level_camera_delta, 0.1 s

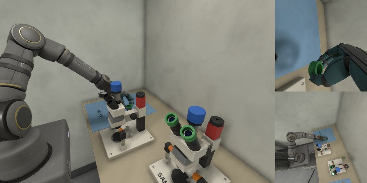R -55 411 650, 38 89 -24, 54 -1 84, 27, tips 13 19 104, 17 59 105, 3 58 105. Base. Camera 1284, 0 44 90, 100 1 0

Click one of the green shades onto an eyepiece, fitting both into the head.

R436500502499481498486t502521494i500486496m500493498 B500500500
